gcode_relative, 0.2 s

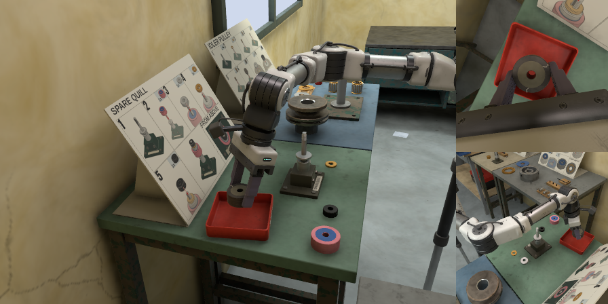R 834 280 70, 28 12 -95, 42 -91 1, 55. Camera 820 976 545, 4 -88 -47, -100 -2 -6

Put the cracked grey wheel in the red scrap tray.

G91 G1 X-0.1 Y1.1 Z-2.7 A0.0 B0.0 C0.0 S45.0
